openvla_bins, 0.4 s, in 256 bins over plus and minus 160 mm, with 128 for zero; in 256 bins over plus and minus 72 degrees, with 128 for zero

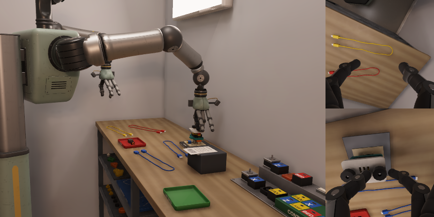R 173 88 1466, -1 99 17, 24 17 -96, 30, tips 0 -25 144, 23 103 129, 0 23 146, -23 102 129. L -327 -82 1796, -1 99 16, -65 -13 75, 70, tips 0 44 145, 23 -102 129, 0 -43 147, -23 -103 129. Base. Camera 431, 2 -99 -16

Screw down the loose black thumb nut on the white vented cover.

128 128 128 129 73 119 41 128 132 128 128 128 128 128 124 128 128 128 128 128 128 128 128 128 128 142 128 128 128 128 128 128 128 128 128 128 128 128 128 128 128
